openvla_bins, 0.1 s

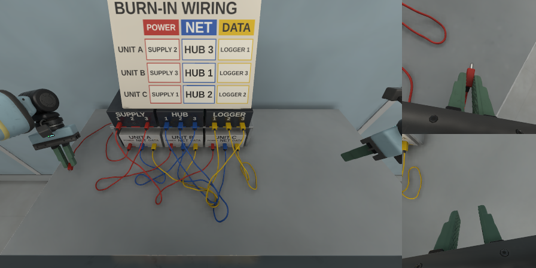R 384 50 422, -10 42 90, 94 -26 23, 30. L -445 98 569, 17 93 33, -93 26 -25, 11. Base. Head 0 48. Camera 547, 0 -67 -74

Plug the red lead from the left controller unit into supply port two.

128 128 128 128 128 128 70 130 122 120 128 115 114 0 128 128 128 128 128
